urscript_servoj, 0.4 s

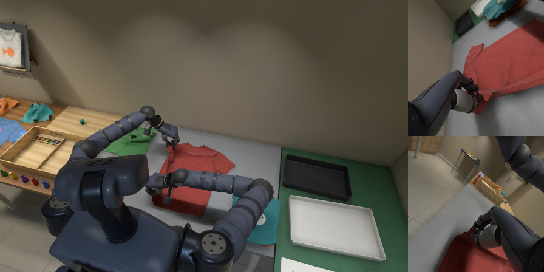R joints 70 22 -95 114 64 -35 5, 350 124 59, 0 24 -97, 0 97 24, 0, tips 17 42 122, 20 58 126, 4 55 125, -13 51 122, -28 52 109. L joints 73 33 -70 71 96 -71 -46, 617 139 98, -2 8 -100, -21 97 8, 0, tips 17 -44 122, 21 -59 125, 4 -56 124, -12 -53 122, -28 -55 109. Torso joints 640. Base. Camera -121 -270 1020, 66 20 -72, 27 -96 -2
servoj([1.2266, 0.3922, -1.6662, 1.9899, 1.1148, -0.6153, 0.0934]) # right
rq_move(255) # right
set_thumb([0.017, 0.042, 0.122]) # right
set_index([0.020, 0.058, 0.126]) # right
set_middle([0.004, 0.055, 0.125]) # right
set_ring([-0.013, 0.051, 0.122]) # right
set_little([-0.028, 0.052, 0.109]) # right
servoj([1.2716, 0.5726, -1.2256, 1.2316, 1.6678, -1.2440, -0.8020]) # left
rq_move(255) # left
set_thumb([0.017, -0.044, 0.122]) # left
set_index([0.021, -0.059, 0.125]) # left
set_middle([0.004, -0.056, 0.124]) # left
set_ring([-0.012, -0.053, 0.122]) # left
set_little([-0.028, -0.055, 0.109]) # left
set_torso([0.640])
set_base([0.000, 0.000, 0.0000])

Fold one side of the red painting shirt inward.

servoj([1.1885, 0.5123, -1.6812, 2.0339, 1.1614, -0.4737, -0.0214]) # right
set_thumb([0.018, 0.056, 0.117]) # right
set_index([0.020, 0.046, 0.121]) # right
set_middle([0.005, 0.050, 0.123]) # right
set_little([-0.028, 0.053, 0.109]) # right
servoj([1.3283, 0.4292, -1.3072, 1.1536, 1.6332, -1.2902, -0.8123]) # left
rq_move(254) # left
set_thumb([0.017, -0.056, 0.117]) # left
set_index([0.020, -0.048, 0.121]) # left
set_middle([0.004, -0.053, 0.123]) # left
set_ring([-0.013, -0.053, 0.122]) # left
